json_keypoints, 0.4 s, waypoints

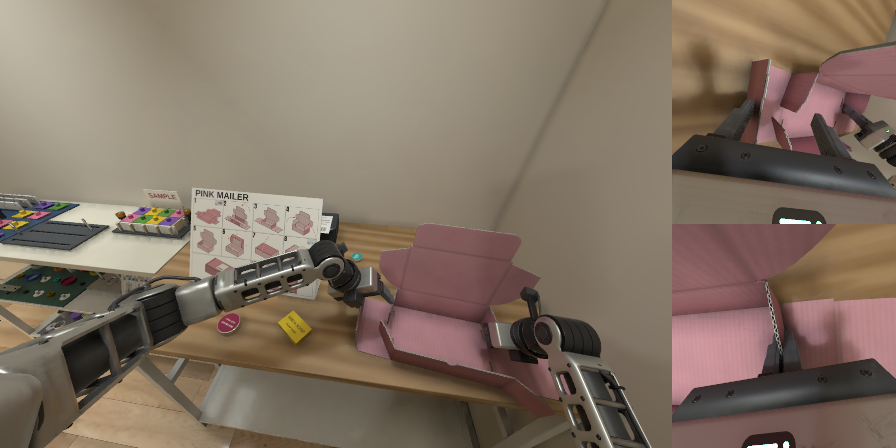R 500 -282 29, 47 6 -88, 13 -99 0, 2. L 488 16 92, 28 -48 -83, -1 -87 50, 80. Base. Camera 125 21 572, 80 20 -57, 24 -97 0
{"right": {"points": [444.3, -289.3, 134.3, 499.0, -271.0, 28.6, 501.8, -292.9, 28.5]}, "left": {"points": [453.8, 73.9, 192.0, 487.0, -27.3, 117.4, 488.1, 59.8, 67.4]}, "base": [0.0, 0.0, 0.000]}

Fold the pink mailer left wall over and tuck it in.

{"right": {"points": [444.9, -288.1, 128.9, 496.9, -270.7, 21.7, 499.6, -290.5, 21.7]}, "left": {"points": [447.9, 40.9, 175.9, 486.9, -63.2, 108.3, 487.7, 20.9, 53.7]}, "base": [-0.1, 0.0, 0.000]}
